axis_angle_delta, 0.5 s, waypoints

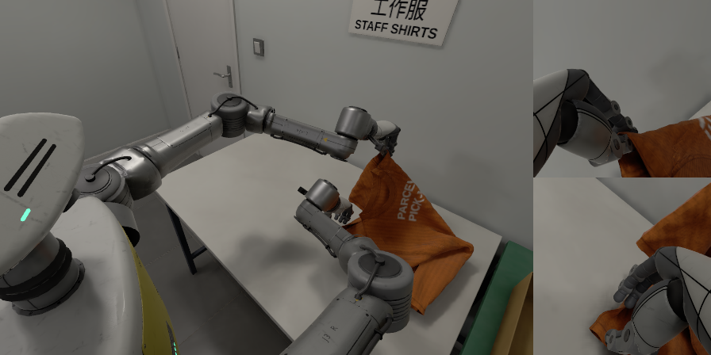R 715 166 72, 0 -3 -100, 99 14 -1, 36, tips 15 26 134, 24 78 135, 6 79 135, -11 81 131. L 888 155 317, 37 0 -93, -93 -1 -37, 0, tips 17 -43 134, 26 -55 136, 7 -53 136, -11 -51 131. Base. Camera 193 -257 792, 39 67 -63, 86 -51 -2

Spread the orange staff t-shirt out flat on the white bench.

right position: 1.4 -0.5 -3.3; rotation: -0.30 -0.13 -0.95 5.9; gripper: 4.2; thumb: -0.1 -0.4 0.0; index: 0.0 0.2 0.0; middle: 0.0 0.1 0.0; ring: 0.0 0.0 0.0
left position: 0.0 0.0 0.0; gripper: 0.0; thumb: 0.5 -4.0 -2.1; index: -0.8 2.6 -1.3; middle: -0.2 1.3 -0.8; ring: 0.0 -0.1 0.0
base: 0.0 0.0 0.0
